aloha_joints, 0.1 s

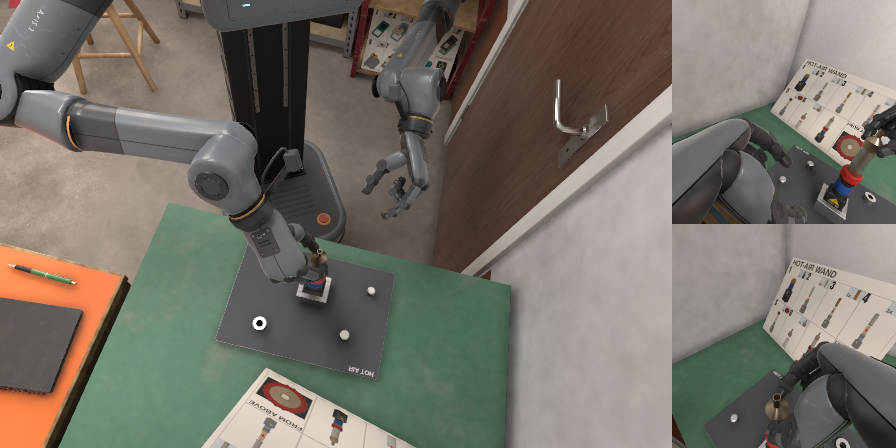R joints 23 57 -44 128 33 -58 87, 520 -76 200, -3 55 -83, 99 -11 -11, 11, tips 16 26 123, 25 63 124, 6 44 73, -13 40 65. L joints -18 43 -36 135 -5 -35 96, 433 81 167, 24 -75 -61, -95 -30 0, 28, tips 17 -16 123, 26 -76 125, 6 -44 74, -13 -40 66. Torso joints 696. Camera 744 -187 864, -37 22 -90, 33 94 10
[-0.321, 0.753, -0.624, 2.349, -0.096, -0.615, 1.674, 0.29, 0.017, -0.016, 0.123, 0.026, -0.076, 0.125, 0.006, -0.044, 0.074, -0.013, -0.040, 0.066, 0.395, 0.993, -0.768, 2.242, 0.581, -1.004, 1.517, 0.11, 0.016, 0.026, 0.123, 0.025, 0.063, 0.124, 0.006, 0.044, 0.073, -0.013, 0.040, 0.065, 0.696]

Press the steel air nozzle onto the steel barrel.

[-0.321, 0.753, -0.624, 2.348, -0.096, -0.615, 1.674, 0.29, 0.017, -0.016, 0.123, 0.026, -0.077, 0.125, 0.006, -0.044, 0.074, -0.013, -0.040, 0.066, 0.396, 0.994, -0.766, 2.242, 0.583, -1.005, 1.516, 0.00, 0.018, 0.041, 0.119, 0.024, 0.048, 0.119, 0.006, 0.044, 0.070, -0.013, 0.040, 0.062, 0.696]
